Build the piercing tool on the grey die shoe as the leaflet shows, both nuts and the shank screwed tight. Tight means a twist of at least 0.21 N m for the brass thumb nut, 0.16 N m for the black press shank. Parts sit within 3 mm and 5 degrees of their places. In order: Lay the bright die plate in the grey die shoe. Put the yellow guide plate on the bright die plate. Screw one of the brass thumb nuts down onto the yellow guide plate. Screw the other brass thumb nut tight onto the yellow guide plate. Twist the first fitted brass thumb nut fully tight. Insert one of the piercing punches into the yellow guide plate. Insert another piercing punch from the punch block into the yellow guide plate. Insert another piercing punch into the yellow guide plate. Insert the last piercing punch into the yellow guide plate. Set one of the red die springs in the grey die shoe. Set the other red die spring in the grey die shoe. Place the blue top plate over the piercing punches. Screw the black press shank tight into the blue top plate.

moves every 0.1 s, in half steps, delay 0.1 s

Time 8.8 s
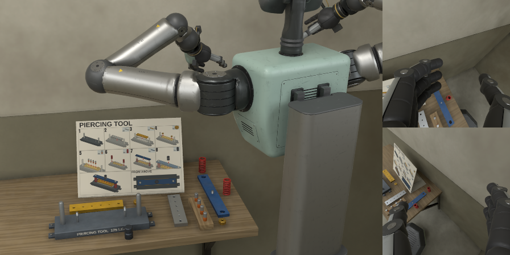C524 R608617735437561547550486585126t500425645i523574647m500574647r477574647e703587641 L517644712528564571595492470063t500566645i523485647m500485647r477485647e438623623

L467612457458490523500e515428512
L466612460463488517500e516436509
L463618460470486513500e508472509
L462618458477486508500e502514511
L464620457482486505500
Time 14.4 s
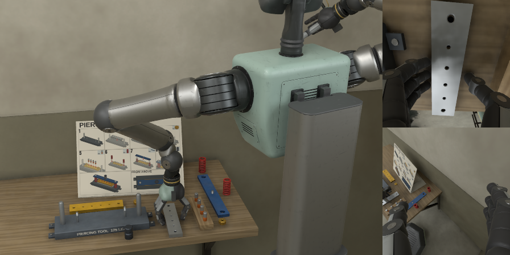C524 R608617735437561547550486585126t500425645i523574647m500574647r477574647e703588641 L488770659500600500599500517055t500539645i523467646m500467646r477467646e443654620

Lt500495500i500504500m500504500r500504500
Lt500495500i500499500m500499500r500504500
L503498501t500495500i500499500m500499500r500499500
Lt500495500
L503500501t500489497i500507499m500507499r500507499
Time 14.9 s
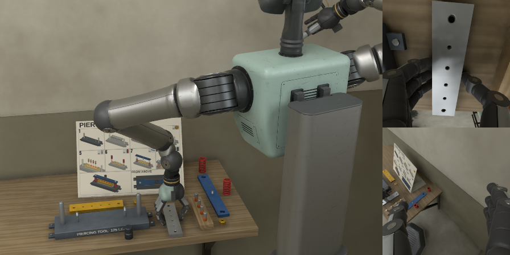C524 R607617735437561547550486585126t500425645i523574647m500574647r477574647e703588641 L488770659500600500599500517047t500533645i523469646m500469646r477470647e443654620

Lt500477492i500515497m500515497r500516496
Lt500468487i500521495m500521495r500522494
Lm500519495
L502492499t500469487i500520495m500520495r500521495
L502482499
L497466499499496498500t500468487
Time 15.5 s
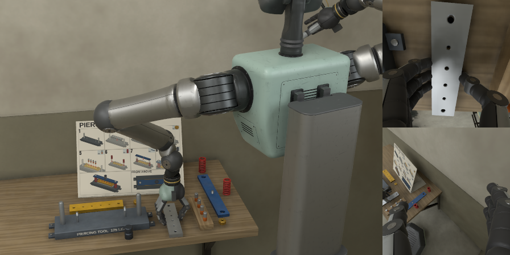C524 R607617735437561547550486585126t500425645i523574647m500574647r477574647e703588641 L488770660500600499599500517042t500530644i523470646m500471646r477471646e443654620

L492450498500490500500e487470492
L485438496500480500500e483460485
L478420493500468500500
L469408494500458500500
L465402495500450500500
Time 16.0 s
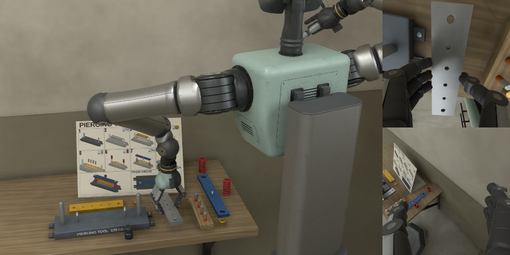C524 R607617735437561547550486585126t500425645i523574647m500574647r477574647e703588641 L484756659501600499594500535042t500530644i523470646m500471646r477471647e439646617

L462400494500446500500
L462398494500446500500
L457398493500446500500
Re498498504 L448404491500446500500e488444457
L436418490500448500500e492444455
